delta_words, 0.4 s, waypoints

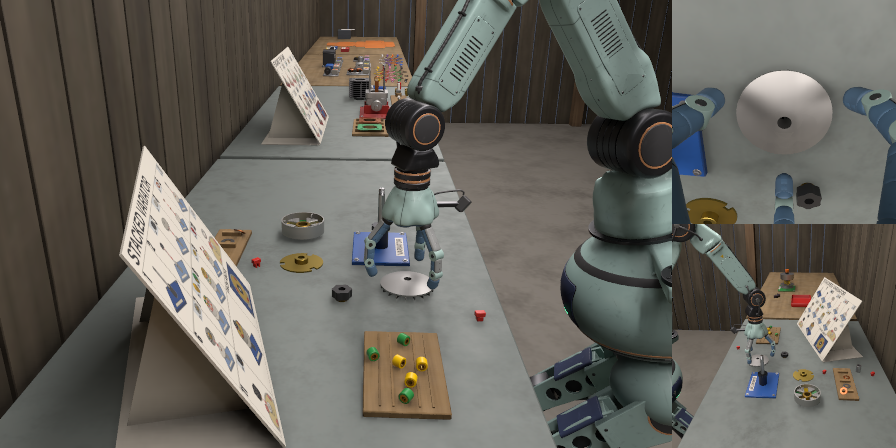R 124 472 987, 0 100 0, -43 0 -90, 106, tips 0 -61 146, 53 31 147, -53 31 147. Base. Camera 512, 0 37 93, 100 0 0

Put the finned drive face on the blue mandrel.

R down 25 tipaway 0 open 1t500500500i500500500m499500500
